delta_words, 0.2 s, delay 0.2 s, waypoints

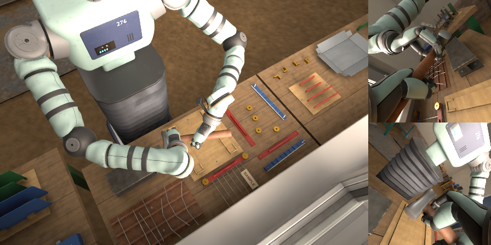R -32 830 320, 12 97 20, -22 -17 96, 0, tips 14 34 103, 16 48 106, 5 39 102. L 50 858 310, -3 98 -19, 55 17 82, 0, tips 30 -55 85, 17 -34 54, 4 -33 54. Base. Camera 1001, 0 90 43, 100 0 0

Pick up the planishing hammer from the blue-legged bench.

R left 1 up 3 near 2 tipaway 0 open 1t499498500i501499499m500501500 L down 3 away 2 cw 1t499497498i500494492m501493492 B500500500
